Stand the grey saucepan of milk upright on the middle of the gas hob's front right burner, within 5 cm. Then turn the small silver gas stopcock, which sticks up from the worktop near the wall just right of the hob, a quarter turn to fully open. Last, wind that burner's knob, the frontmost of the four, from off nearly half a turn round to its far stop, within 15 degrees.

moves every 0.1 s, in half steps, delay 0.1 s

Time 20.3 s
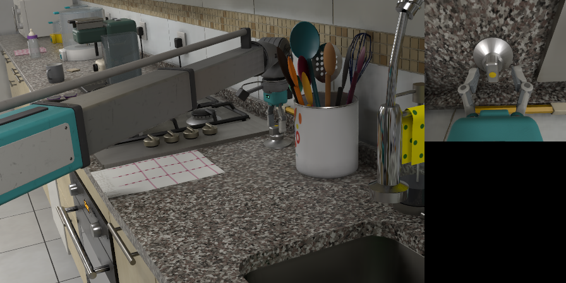C518 R533611606500600500461500592049e520562585

R500500496500498500460
R501500498500500500460
R500500500500500500460
R500500500500500500465
R500500500
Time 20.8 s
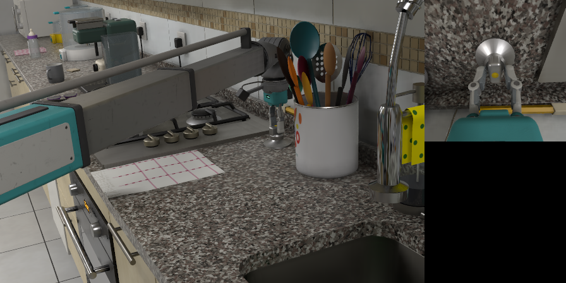C518 R533611605500600500460500592018e520562584

hold
hold
R500500500500504500500
R500500500500522500500
R500500500500544500500
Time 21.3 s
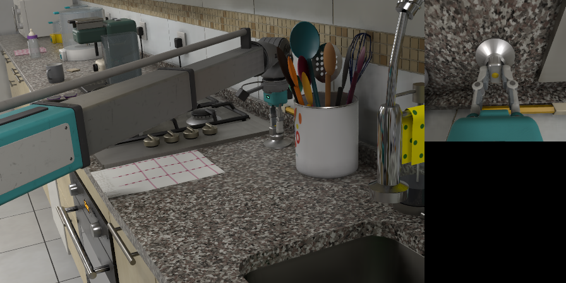C518 R533611605500600500467500594018e520562584

R500500500500568500500
R500500500500586500500
R499500502500592500500
R499500502500594500500
R499500502500596500500
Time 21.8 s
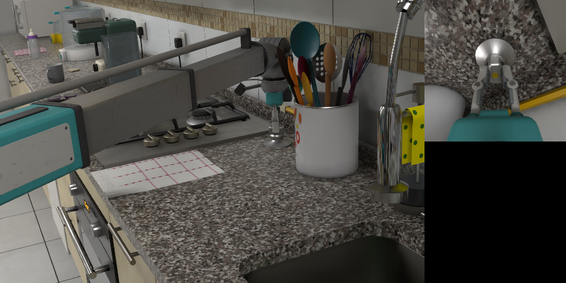C518 R533611605500600500540500591018e520562584

R499500502500596500500
R499500502500588500500
R499500502500570500500
R501500503500552500500
R501500503500532500500
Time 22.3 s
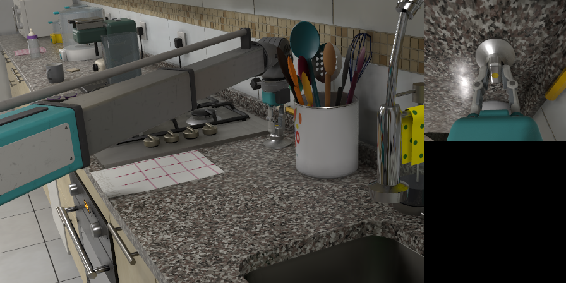C518 R533611605500600500590500543018e520562584

R501500503500518500528
hold
hold
hold
hold
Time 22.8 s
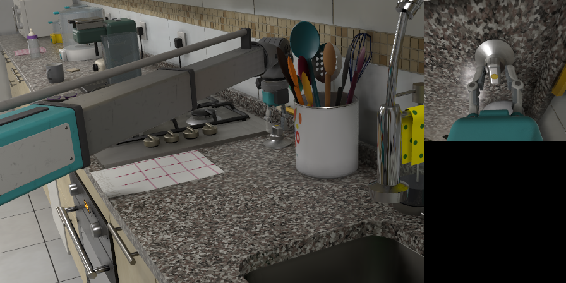C518 R534611606500600500593500536038e520562584

hold
hold
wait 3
R500494500
R500482500e500482500
R500466500e500468500
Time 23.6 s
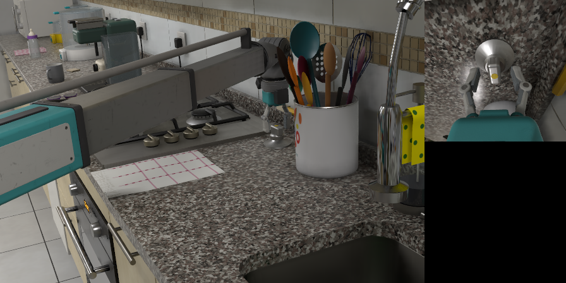C518 R534610606500600500593500536046e520561584

R498454499e500458500
R500452500e500456500
R500460500e500462500
R500478500e500478500
hold
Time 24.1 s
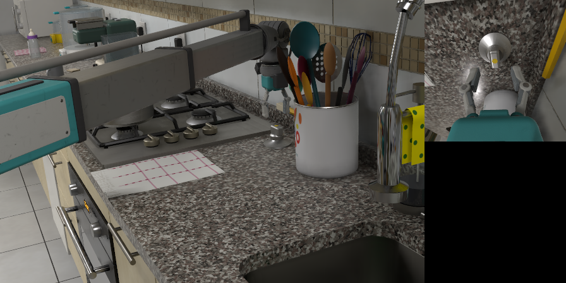C518 R533600606500600500593500536046e520551584

hold
R487500500500478500500
R472498502500454500500
R455498506500428500500
R446500506500410500503
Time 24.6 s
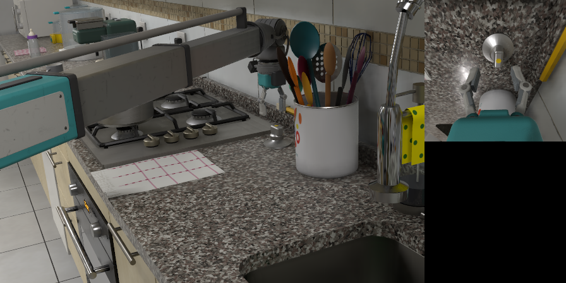C518 R529600606500600500582500557046e514551585

R442500506500402500500
R442500506500402500504
R441500508499402502500
R441500508499400502500
R441500508500400500500
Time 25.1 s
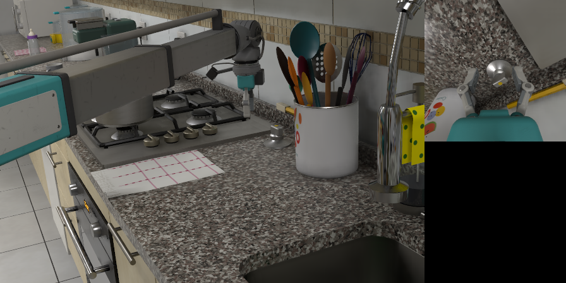C518 R513600608500600500504500600050e500551586

R442500506502402501503
R442500506500402500500
R442500506500400500500
R439500507499400502500
R442500506499400502500
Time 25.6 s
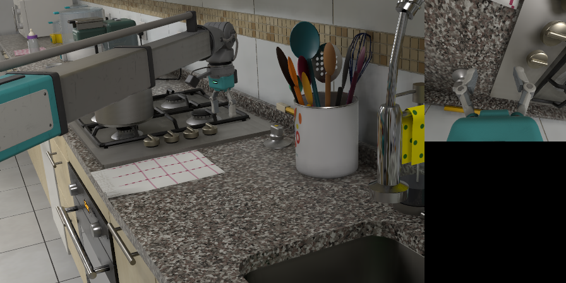C518 R497600609500600500422500562053e485551587

R441500508500400500500
R442500506500400500503
R442500506500400500504
R442500506502402501500
R439500507501400503500
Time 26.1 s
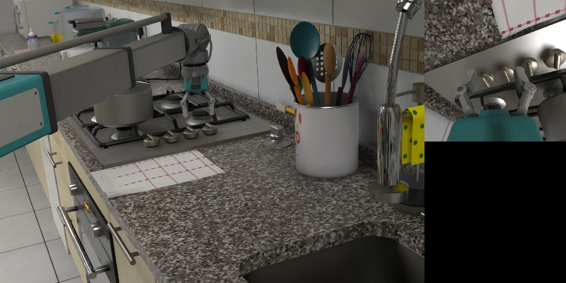C518 R481600611500600500404500473057e470551587

R441500508500400500500
R444500507500400500500
R442500506500400500500
R440498505500400500504
R439500507500398500500
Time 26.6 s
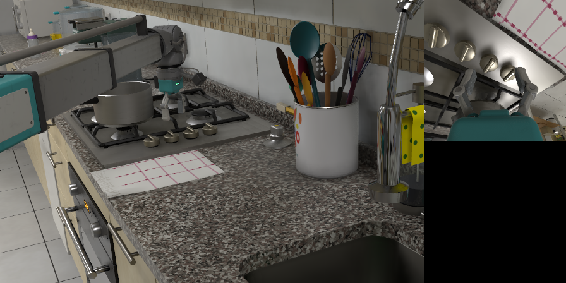C518 R465600613500600500466500406057e455551589

R441500508499402502500
R453500507499418502500
R465498504500440500500
R482498500502468501500
hold
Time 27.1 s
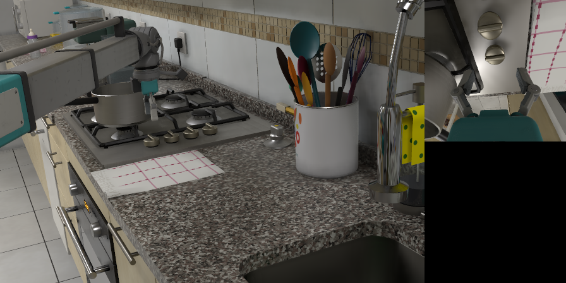C518 R452600614500600500538500407061e445551590

hold
R500502500
R500510500e499512502
R500526500e499526502
R500542500e499538502
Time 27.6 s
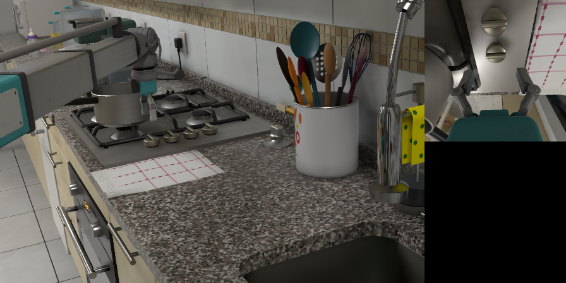C518 R452601614500600500539500408061e445553589

R500550500e499544502
R500550500e499544502
R500542500e499544502
R500526500e499526502
hold
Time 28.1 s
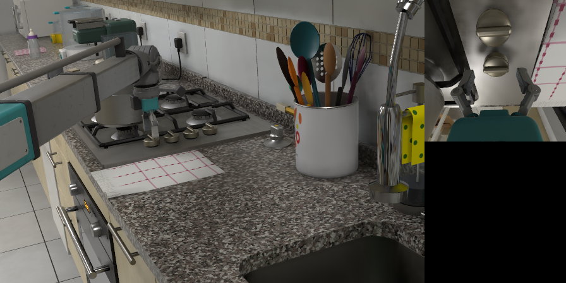C518 R452613614500600500539500408061e445565589

hold
hold
hold
R499500497
R495500496500500500460
R497500496500500500460
